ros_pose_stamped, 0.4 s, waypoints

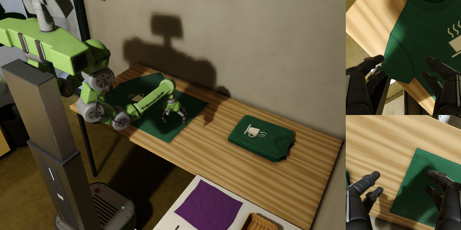R 460 -346 166, 17 -8 -98, -34 93 -14, 89, tips 18 -53 146, 18 52 147, -18 52 147, -18 -52 147. L 453 232 160, 0 0 -100, 78 -63 0, 79, tips 18 49 147, 18 -46 147, -18 -46 147, -18 46 147. Base. Camera -650 -1101 1305, 63 44 -64, 57 -82 0
right_pose: {position: {x: 0.4602, y: -0.3464, z: 0.1665}, orientation: {x: -0.179, y: 0.979, z: -0.056, w: 0.074}}
right_gripper: {position: 0.0889}
right_thumb: {thumb_x: 0.0184, thumb_y: -0.0527, thumb_z: 0.1464}
right_index: {index_x: 0.0184, index_y: 0.0521, index_z: 0.1468}
right_middle: {middle_x: -0.0184, middle_y: 0.0521, middle_z: 0.1468}
right_ring: {ring_x: -0.0184, ring_y: -0.0521, ring_z: 0.1468}
left_pose: {position: {x: 0.4528, y: 0.2316, z: 0.1604}, orientation: {x: -0.902, y: -0.431, z: 0.002, w: 0.001}}
left_gripper: {position: 0.0787}
left_thumb: {thumb_x: 0.0184, thumb_y: 0.0490, thumb_z: 0.1469}
left_index: {index_x: 0.0184, index_y: -0.0457, index_z: 0.1475}
left_middle: {middle_x: -0.0184, middle_y: -0.0457, middle_z: 0.1475}
left_ring: {ring_x: -0.0184, ring_y: 0.0457, ring_z: 0.1475}
base: {forward: 0.0000, left: 0.0000, turn_left: 0.000}

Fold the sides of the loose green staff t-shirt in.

right_pose: {position: {x: 0.4761, y: -0.3355, z: 0.1445}, orientation: {x: -0.328, y: 0.942, z: -0.041, w: 0.060}}
right_gripper: {position: 0.0763}
right_thumb: {thumb_x: 0.0184, thumb_y: -0.0503, thumb_z: 0.1463}
right_index: {index_x: 0.0184, index_y: 0.0493, index_z: 0.1468}
right_middle: {middle_x: -0.0184, middle_y: 0.0493, middle_z: 0.1468}
right_ring: {ring_x: -0.0184, ring_y: -0.0493, ring_z: 0.1468}
left_pose: {position: {x: 0.4706, y: 0.2506, z: 0.1397}, orientation: {x: -0.863, y: -0.506, z: 0.001, w: 0.000}}
left_gripper: {position: 0.0811}
left_thumb: {thumb_x: 0.0184, thumb_y: 0.0483, thumb_z: 0.1468}
left_index: {index_x: 0.0184, index_y: -0.0485, index_z: 0.1462}
left_middle: {middle_x: -0.0184, middle_y: -0.0485, middle_z: 0.1462}
left_ring: {ring_x: -0.0184, ring_y: 0.0485, ring_z: 0.1462}
